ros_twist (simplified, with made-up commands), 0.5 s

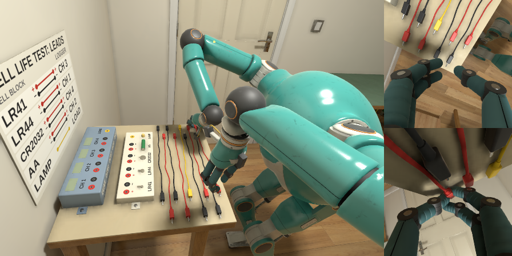R 358 -229 18, 4 -76 -65, 91 -24 33, 0, tips 0 -6 143, 12 13 147, -12 -2 142. L 389 198 124, 1 -14 -99, -90 -44 6, 17, tips 0 18 145, 12 -16 146, -12 -16 146. Base. Camera 553 550 526, -18 -82 -55, -98 16 8

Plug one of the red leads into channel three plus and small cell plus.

right_twist: {linear: {x: 0.011, y: 0.009, z: 0.054}, angular: {x: 0.28, y: -0.04, z: -0.05}}
right_gripper: {position: 0.000}
right_thumb: {thumb_x: 0.000, thumb_y: -0.027, thumb_z: 0.021}
right_index: {index_x: 0.000, index_y: 0.018, index_z: 0.013}
right_middle: {middle_x: 0.000, middle_y: 0.021, middle_z: 0.015}
left_twist: {linear: {x: -0.027, y: -0.067, z: -0.041}, angular: {x: 0.68, y: 0.00, z: -0.02}}
left_gripper: {position: 0.018}
left_thumb: {thumb_x: 0.000, thumb_y: 0.000, thumb_z: 0.000}
left_index: {index_x: 0.000, index_y: 0.000, index_z: 0.000}
left_middle: {middle_x: 0.000, middle_y: 0.000, middle_z: 0.000}
cmd_vel: {linear: {x: 0.000, y: 0.000}, angular: {z: 0.000}}
